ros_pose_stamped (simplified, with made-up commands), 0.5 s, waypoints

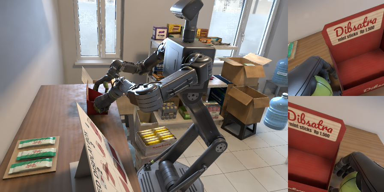R 480 -178 31, 5 33 -94, 98 -17 -1, 31, tips 15 23 124, 21 70 126, 4 70 125, -13 71 122, -27 73 109. L 478 14 32, 0 -34 -94, -100 -6 2, 14, tips 13 -27 123, 15 -68 125, 7 -44 70, -10 -41 62, -21 -40 56. Base. Camera 500 1037 597, -22 -88 -42, -97 21 7
right_pose: {position: {x: 0.4796, y: -0.1780, z: 0.0307}, orientation: {x: -0.755, y: -0.633, z: -0.127, w: 0.114}}
right_gripper: {position: 0.0314}
right_thumb: {thumb_x: 0.0152, thumb_y: 0.0233, thumb_z: 0.1244}
right_index: {index_x: 0.0208, index_y: 0.0698, index_z: 0.1260}
right_middle: {middle_x: 0.0043, middle_y: 0.0696, middle_z: 0.1252}
right_ring: {ring_x: -0.0128, ring_y: 0.0705, ring_z: 0.1221}
right_little: {little_x: -0.0274, little_y: 0.0725, little_z: 0.1092}
left_pose: {position: {x: 0.4778, y: 0.0136, z: 0.0322}, orientation: {x: 0.717, y: -0.676, z: 0.120, w: 0.125}}
left_gripper: {position: 0.0135}
left_thumb: {thumb_x: 0.0130, thumb_y: -0.0271, thumb_z: 0.1233}
left_index: {index_x: 0.0153, index_y: -0.0677, index_z: 0.1252}
left_middle: {middle_x: 0.0067, middle_y: -0.0436, middle_z: 0.0698}
left_ring: {ring_x: -0.0096, ring_y: -0.0408, ring_z: 0.0622}
left_little: {little_x: -0.0214, little_y: -0.0395, little_z: 0.0560}
base: {forward: 0.0000, left: 0.0000, turn_left: 0.000}

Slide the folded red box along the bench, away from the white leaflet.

right_pose: {position: {x: 0.5146, y: -0.2522, z: 0.0307}, orientation: {x: -0.765, y: -0.620, z: -0.133, w: 0.109}}
right_gripper: {position: 0.0311}
right_thumb: {thumb_x: 0.0182, thumb_y: 0.0229, thumb_z: 0.1246}
right_index: {index_x: 0.0208, index_y: 0.0699, index_z: 0.1250}
right_middle: {middle_x: 0.0043, middle_y: 0.0691, middle_z: 0.1252}
right_ring: {ring_x: -0.0127, ring_y: 0.0688, ring_z: 0.1220}
right_little: {little_x: -0.0276, little_y: 0.0723, little_z: 0.1093}
left_pose: {position: {x: 0.5083, y: -0.0626, z: 0.0322}, orientation: {x: 0.724, y: -0.667, z: 0.125, w: 0.124}}
left_gripper: {position: 0.0151}
left_thumb: {thumb_x: 0.0149, thumb_y: -0.0250, thumb_z: 0.1243}
left_index: {index_x: 0.0153, index_y: -0.0685, index_z: 0.1251}
left_middle: {middle_x: 0.0067, middle_y: -0.0435, middle_z: 0.0721}
left_ring: {ring_x: -0.0097, ring_y: -0.0410, ring_z: 0.0630}
left_little: {little_x: -0.0213, little_y: -0.0392, little_z: 0.0577}
base: {forward: -0.0003, left: -0.0001, turn_left: 0.000}
